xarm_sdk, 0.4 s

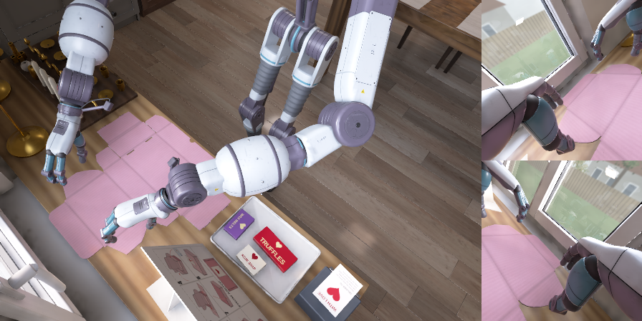R 875 -142 827, 24 11 -97, 88 41 26, 80, tips 22 8 154, 30 108 155, 6 109 154. L 869 140 821, 23 -12 -97, -88 41 -26, 81, tips 22 -7 154, 30 -109 155, 6 -109 154. Camera 956 563 1720, -44 -34 -83, -68 73 6
right.set_servo_cartesian([875.5, -142.2, 826.6, 165.0, 0.3, 114.9])
right.set_gripper_position(571)
right.move_thumb(21.5, 8.2, 153.6)
right.move_index(29.7, 108.5, 154.9)
right.move_middle(5.9, 108.6, 154.5)
left.set_servo_cartesian([868.9, 139.5, 821.3, -165.1, -0.6, -115.0])
left.set_gripper_position(578)
left.move_thumb(21.5, -7.5, 153.8)
left.move_index(29.7, -108.7, 154.8)
left.move_middle(6.0, -108.8, 154.5)

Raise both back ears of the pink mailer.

right.set_servo_cartesian([875.1, -142.3, 798.7, 165.0, 0.3, 114.9])
right.set_gripper_position(575)
right.move_thumb(21.7, 7.8, 153.6)
right.move_index(29.7, 109.2, 154.9)
right.move_middle(6.0, 108.8, 154.5)
left.set_servo_cartesian([868.7, 138.9, 793.5, -165.1, -0.6, -115.0])
left.set_gripper_position(580)
left.move_thumb(21.7, -7.1, 153.8)
left.move_middle(6.0, -108.5, 154.5)
